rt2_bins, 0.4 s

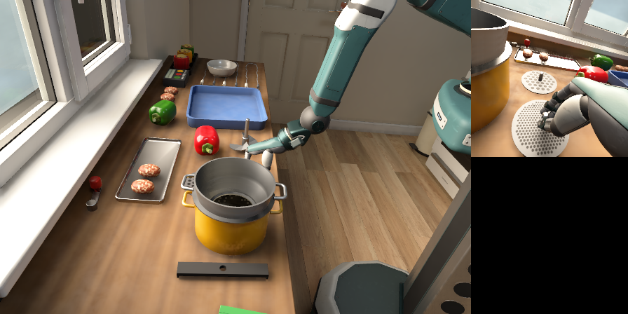R 555 264 27, 4 42 -91, 100 -8 0, 5, tips 15 35 124, 22 56 126, 4 54 125. Base. Camera 342 959 583, 30 -78 -56, -91 -40 7

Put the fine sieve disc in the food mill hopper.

0 128 128 130 128 128 128 255 128 127 129 128 128 128 128 128 128 128 128 128
